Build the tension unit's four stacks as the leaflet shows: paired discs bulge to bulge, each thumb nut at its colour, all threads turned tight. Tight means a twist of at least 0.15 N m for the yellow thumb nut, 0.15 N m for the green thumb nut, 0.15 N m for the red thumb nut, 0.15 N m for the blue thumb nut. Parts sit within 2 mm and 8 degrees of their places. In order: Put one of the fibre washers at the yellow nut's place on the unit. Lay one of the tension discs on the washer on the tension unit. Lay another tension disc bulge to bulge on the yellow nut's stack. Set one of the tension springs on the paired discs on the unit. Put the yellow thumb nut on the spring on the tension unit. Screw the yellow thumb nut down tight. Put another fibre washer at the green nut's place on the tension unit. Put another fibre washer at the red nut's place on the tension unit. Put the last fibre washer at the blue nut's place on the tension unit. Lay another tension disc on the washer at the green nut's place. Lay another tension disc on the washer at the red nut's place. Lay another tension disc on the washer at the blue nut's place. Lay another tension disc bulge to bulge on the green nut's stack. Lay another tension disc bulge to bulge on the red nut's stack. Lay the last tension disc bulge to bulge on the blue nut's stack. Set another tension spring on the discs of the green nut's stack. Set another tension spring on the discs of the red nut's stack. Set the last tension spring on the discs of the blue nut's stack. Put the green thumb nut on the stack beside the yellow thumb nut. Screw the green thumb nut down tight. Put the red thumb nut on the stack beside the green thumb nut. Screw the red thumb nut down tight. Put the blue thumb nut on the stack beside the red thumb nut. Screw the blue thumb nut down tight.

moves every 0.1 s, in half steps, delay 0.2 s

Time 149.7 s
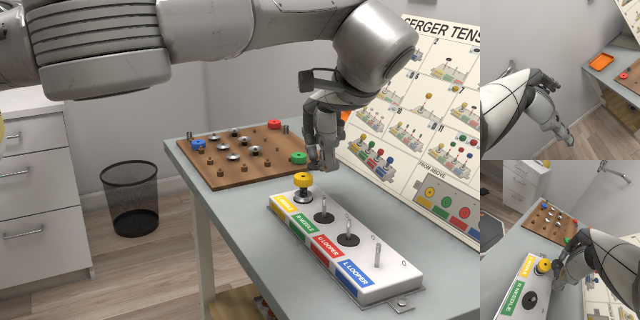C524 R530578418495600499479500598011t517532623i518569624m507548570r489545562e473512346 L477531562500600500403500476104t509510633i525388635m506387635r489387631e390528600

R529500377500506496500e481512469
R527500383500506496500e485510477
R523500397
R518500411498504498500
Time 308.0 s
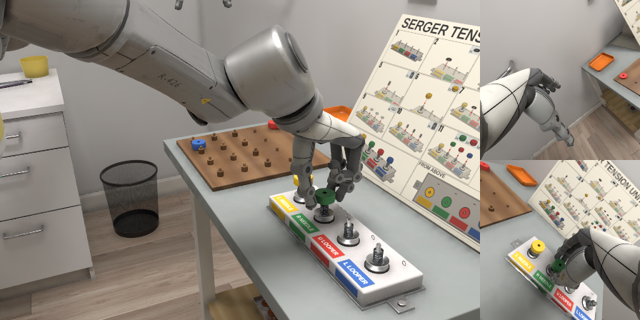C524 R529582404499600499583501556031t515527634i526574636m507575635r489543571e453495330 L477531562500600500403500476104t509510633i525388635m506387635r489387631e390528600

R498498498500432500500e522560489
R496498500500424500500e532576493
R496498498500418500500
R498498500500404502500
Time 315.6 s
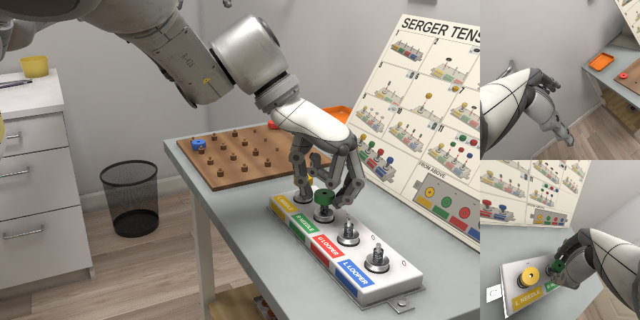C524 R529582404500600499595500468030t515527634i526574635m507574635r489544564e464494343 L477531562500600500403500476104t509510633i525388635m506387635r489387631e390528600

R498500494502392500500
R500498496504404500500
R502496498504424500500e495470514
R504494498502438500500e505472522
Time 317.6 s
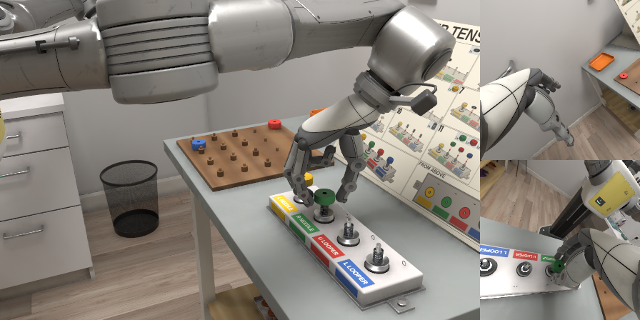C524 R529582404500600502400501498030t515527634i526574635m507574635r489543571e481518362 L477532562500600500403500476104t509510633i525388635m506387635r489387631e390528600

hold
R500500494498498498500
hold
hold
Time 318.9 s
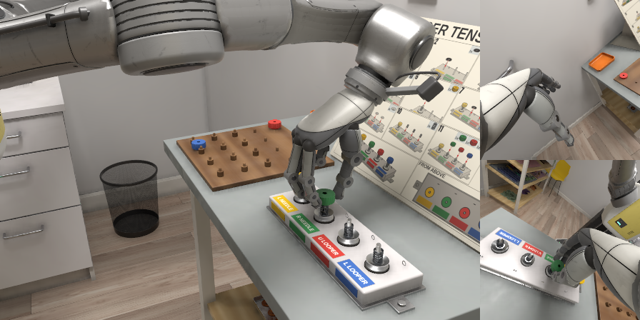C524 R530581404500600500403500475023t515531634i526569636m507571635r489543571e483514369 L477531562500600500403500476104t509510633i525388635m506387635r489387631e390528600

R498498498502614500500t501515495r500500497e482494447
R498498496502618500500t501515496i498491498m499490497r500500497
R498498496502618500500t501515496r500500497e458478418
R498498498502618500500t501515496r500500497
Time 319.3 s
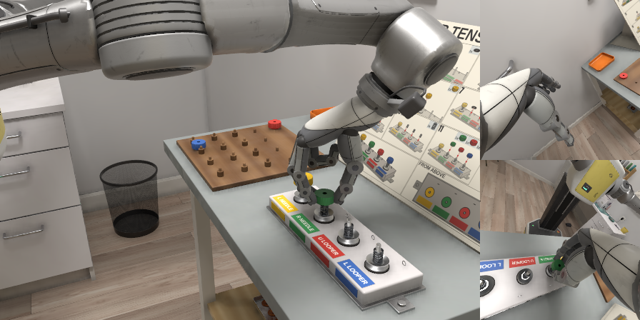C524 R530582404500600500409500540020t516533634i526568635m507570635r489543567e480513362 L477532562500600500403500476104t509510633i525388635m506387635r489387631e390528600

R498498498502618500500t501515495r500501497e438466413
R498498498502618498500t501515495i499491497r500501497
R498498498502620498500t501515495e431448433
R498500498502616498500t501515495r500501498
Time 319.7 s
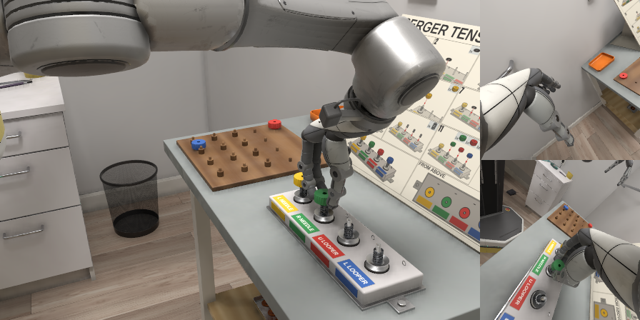C524 R529582404500600499468501595020t516533634i526568636m506570636r489544563e470507344 L477531562500600500403500476104t509510633i525388635m506387635r489387631e390528600

R498498498502592498500t500515495e455438484
R498498498502568498500t500515496r500501499
R498498500502554498500t500515496r500502499e483430531
R498498498500550498500t500515496e490422550
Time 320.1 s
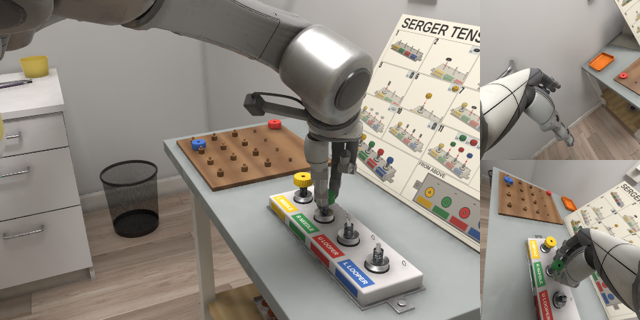C524 R529582404499600500538500592019t516533633i526568635m506569636r489545561e458496335 L477531562500600500403500476104t509510633i525388635m506387635r489387631e390528600

R500498496500546498500t500516496m500492497e494438546
R498498498500538500500t500516496e494482508
R496498498500532500500t500516495e495518478
R496500498500530500500t500516495
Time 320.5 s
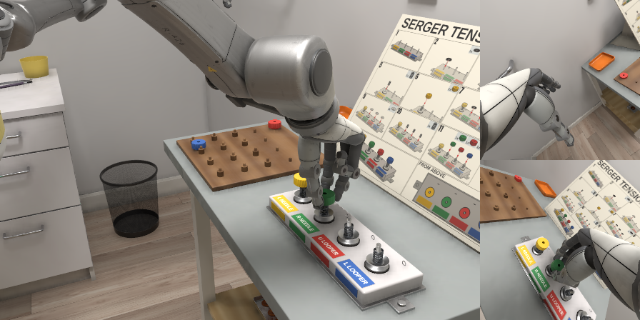C524 R529582404500600500567500574019t516532634i527568635m506568636r489547560e454482342 L477532563500600500403500476104t509510633i525388635m506387635r489387631e391528600

R496500500502530498500t500515495
R498498500502530498500t500515495e500546466
R498498498500530500500t500515495e503540474
R498498498500528500500t500515495
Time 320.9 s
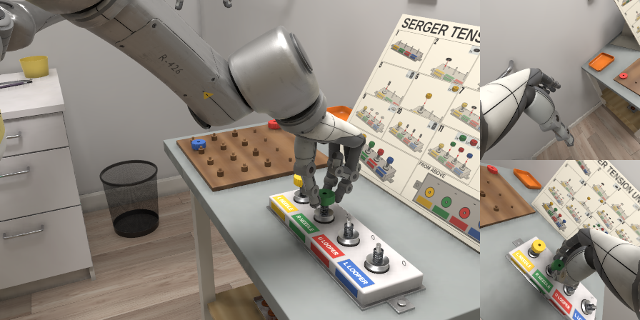C524 R529582404500600500581500558019t516533634i527568635m506569636r489547560e453487336 L477531562500600500403500476104t509510633i525388635m506387635r489387631e391528600

R498500500500542500500t500515495e511538487
R498498500500574500500t500515495
R498498500500602500500t500515496
R500498500500616500500t500515496
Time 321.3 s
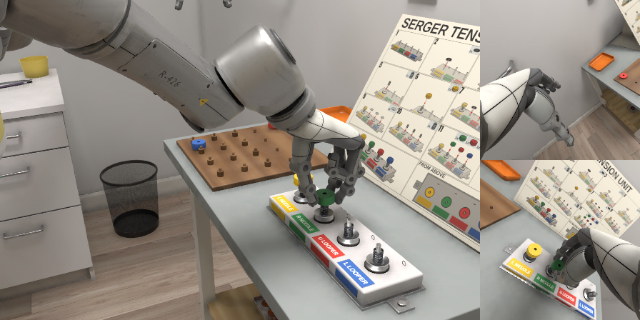C524 R529582404500600500594500534019t516533634i527568635m506569635r489547560e453494331 L477531562500600500403500476104t509510633i525388635m506387635r489387631e390528600

R500498502500618500500t500515496
R500498500498618500500t500516495e565480603
R498498500498618500500t500516495
R500498500498618502500t500516495e555488614
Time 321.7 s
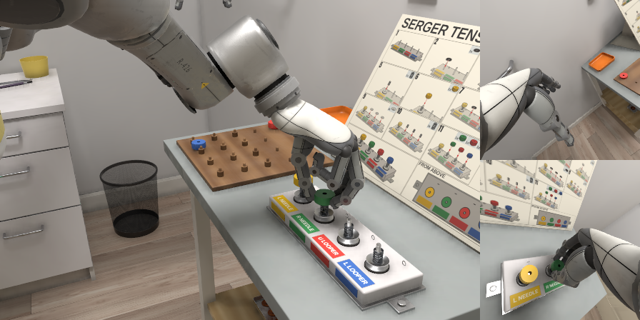C524 R529582404500600502590501456019t516532634i526567635m506568635r489547560e462495340 L477531562500600500403500476104t509510633i525388635m506387635r489387631e391528600

R500498500498618502500t500516495m501493497
R500498500498618502500t500517495i498493498e541500606
R498498500498606502500t500517495
R498498500498572502500t500517495
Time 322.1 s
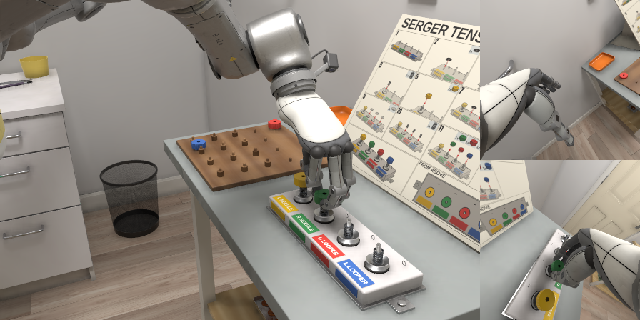C524 R529582404501600501529501404019t515532634i526567635m506568635r489547560e473493360 L477532562500600500403500476104t509510633i525388635m506387635r489387631e391528600

R500498500500538502500t500517495
Rt500516495e507502520
Rt500516495
Rt500516495
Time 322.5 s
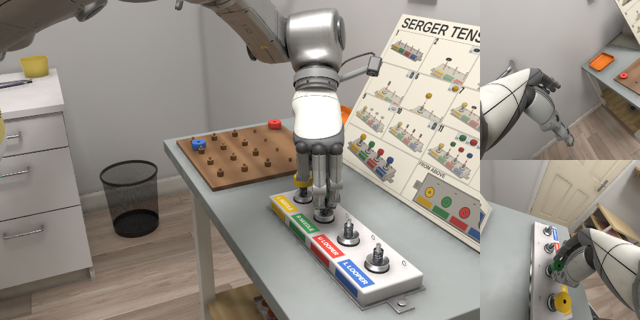C524 R529582404500600500484500401020t516532634i526567635m507569635r489547560e477494372 L477532562500600500403500476104t509510633i525388635m506387635r489387631e391528600

Rt499516496
Rt500510497i499495498m500495498
R498498500500496500500t500502500i500499500m500499500
R498498500500486500500t500499500i500501500m500501500
R498498500502468500500
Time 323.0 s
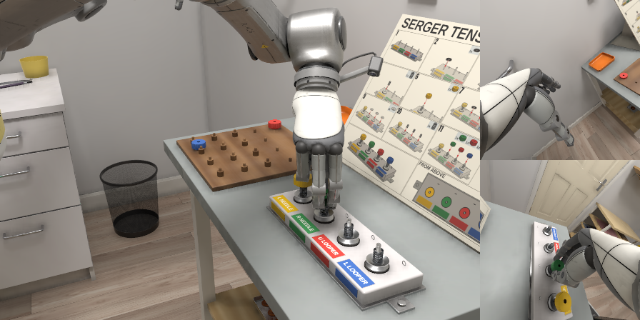C524 R529582404500600500484500401020t516532634i526568635m507569635r489547560e477493373 L477532562500600500403500476104t509510633i525388635m506387635r489387631e390528600

R498498498502446500500t500499500i500501500
R498498498500418500500t500499500m500500499
R498500498500394500500t499496500i500503500m500503500e471492431
R496500498500384500500m500504500
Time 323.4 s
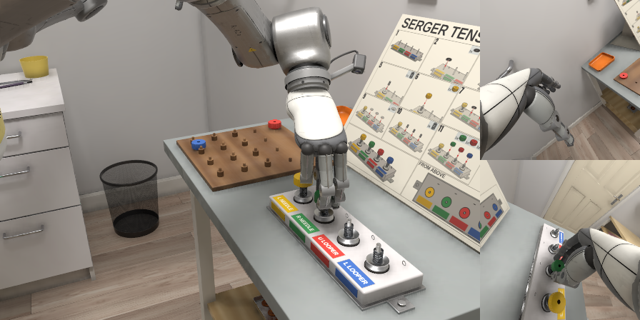C524 R530582404500600500512500401024t515530634i526569636m507571636r489547560e476492369 L477532562500600500403500476104t509510633i525388635m506387635r489387631e390528600

R494498498502382500500
R496498496502382500500t500500499i499502500m500501500r500498505e449516396
R496500496502382500500t500501500
R496500496502382498500r500499506e442522406
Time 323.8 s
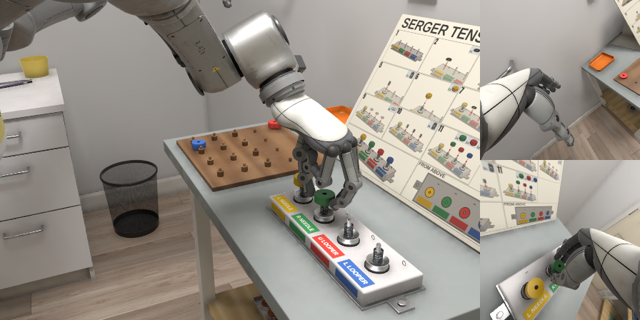C524 R529582404500600500580500440031t515527634i526572636m507575635r489547560e468492352 L477531562500600500403500476104t509510633i525388635m506387635r489387631e390528600

R496500496502382498500i500501500r500499506e444528416
R498498496502386500500r500499505
R500498496502396500500r500499504
R500496496504412500500
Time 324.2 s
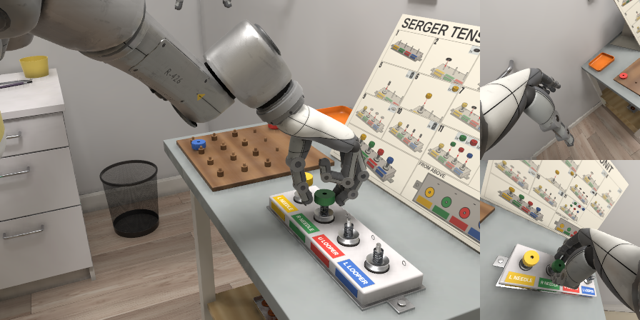C524 R529582404500600499598500519030t515528634i526574636m507575635r489544569e457496334 L477531562500600500403500476104t509510633i525388635m506387635r489387631e390528600

R502496498504428500500e498482510
R502496498502438500500e508500510
R502498498500438500500e518532499
R500498500500430500500e524560491
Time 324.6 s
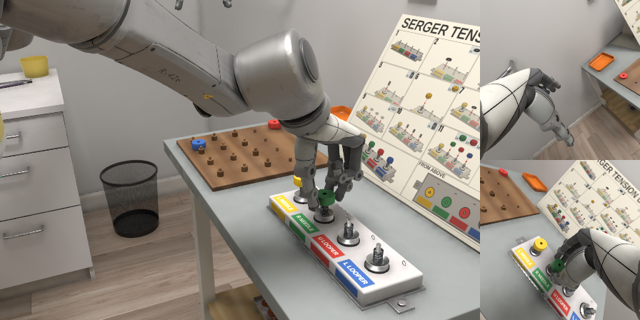C524 R529582403500600500571500571030t515528634i526574636m507574635r489544571e453494330 L477532562500600500403500476104t509510633i525388635m506387635r489387631e391528600

R496498500500424500500e532578493
R496498500500414500500
R498498498500400500500
R498498500500388502500
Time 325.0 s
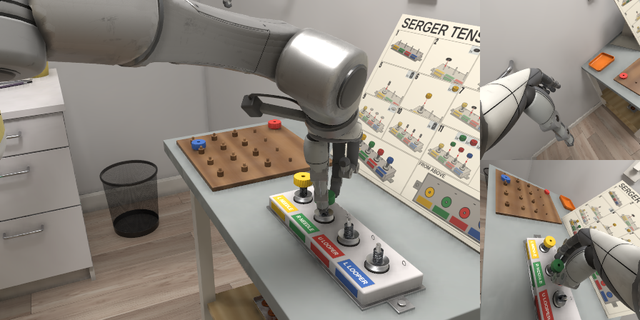C524 R529582403501600500529500596030t515528634i526574636m507574635r489544571e456504329 L477531562500600500403500476104t509510633i525388635m506387635r489387631e391528600

R498500502500382502500e578546585
R498500502498382502500
R500498500496382500500
R498500498496382500500e563518611
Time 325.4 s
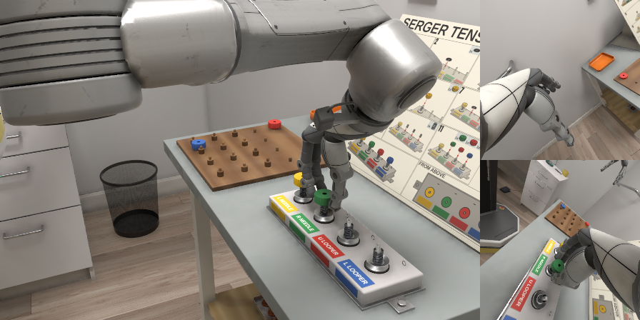C524 R530582404501600502453499588030t515528634i526574636m507574635r489544571e468515338 L478531562500600500403500476104t509510633i525388635m506387635r489387631e390528600

R498500498496380500500
R498498500496382500500e538500596
R498498500494382498500e528478587
R500496500494400498500e515468567
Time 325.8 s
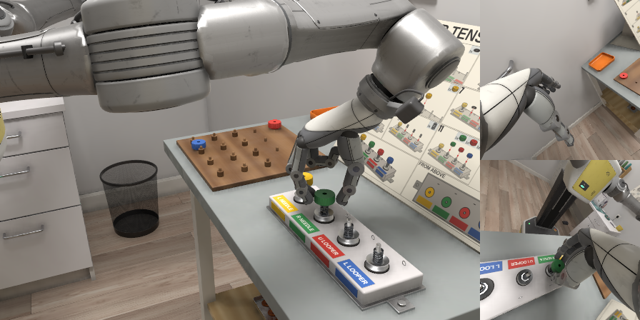C524 R530582404501600503403500524030t515528634i526574636m507574635r489544571e480519357 L477532562500600500403500476104t509510633i525388635m506387635r489387631e390528600

R498496498494440498500
R498498496496478500500
hold
hold
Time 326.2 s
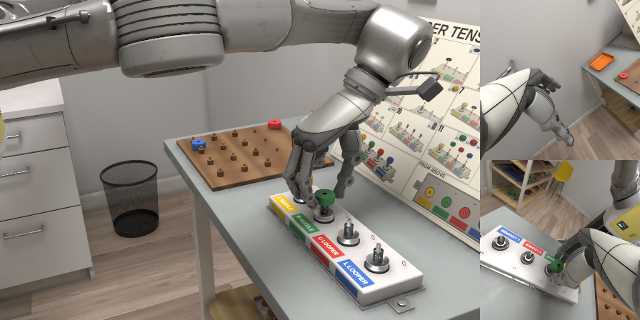C524 R529582404500600501405501468030t515528634i526574636m507574635r489544571e483514368 L477532563500600500403500476104t509510633i525388635m506387635r489387631e390528600

hold
hold
Rt500502500i500496500m500497500
Rt501505500i500494500m500495500
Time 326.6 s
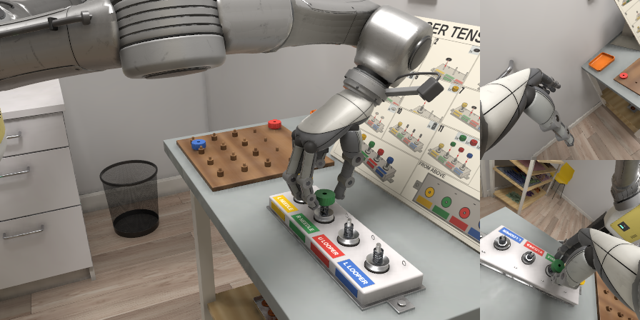C524 R530582404500600501405500468030t515528634i526574636m507574635r489544571e483514369 L477532562500600500403500476104t509510633i525388635m506387635r489387631e390528600

R500498496500504500500i500494500m500495500
R500498498500506500500t501504500i500494500m500494500
R498498498500516500500t500501499i500498499m500499499
R498498498500530498500t501511497i499493498m500494497r500500498
